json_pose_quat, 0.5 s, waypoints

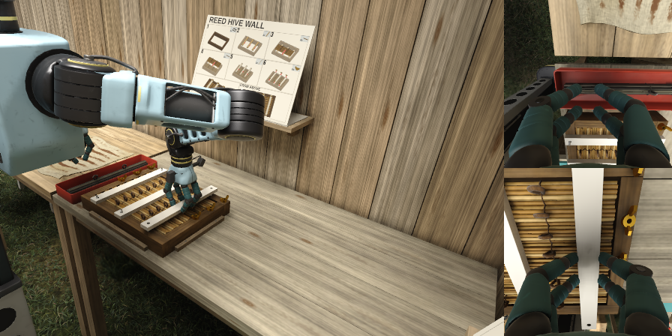R 380 -120 77, -1 0 -100, 2 -100 0, 23, tips 19 -19 130, 19 21 131, -19 21 131, -19 -19 130. L 295 299 125, 0 0 -100, 100 2 0, 16, tips 19 16 131, 19 -16 131, -19 -16 131, -19 16 131. Base. Camera -219 -768 633, 74 50 -44, 59 -81 7
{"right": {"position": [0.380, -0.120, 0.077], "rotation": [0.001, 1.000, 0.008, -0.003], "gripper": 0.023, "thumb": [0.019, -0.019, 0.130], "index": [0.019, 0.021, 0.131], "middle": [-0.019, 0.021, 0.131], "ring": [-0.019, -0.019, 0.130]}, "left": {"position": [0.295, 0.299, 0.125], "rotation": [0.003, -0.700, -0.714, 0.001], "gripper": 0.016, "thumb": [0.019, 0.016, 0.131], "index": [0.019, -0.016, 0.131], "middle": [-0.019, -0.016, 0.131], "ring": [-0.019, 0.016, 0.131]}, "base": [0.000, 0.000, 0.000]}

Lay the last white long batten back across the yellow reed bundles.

{"right": {"position": [0.380, -0.119, 0.075], "rotation": [0.000, 1.000, 0.009, -0.002], "gripper": 0.009, "thumb": [0.019, 0.001, 0.122], "index": [0.019, -0.010, 0.115], "middle": [-0.019, -0.010, 0.116], "ring": [-0.019, 0.011, 0.116]}, "left": {"index": [0.019, -0.017, 0.131]}}
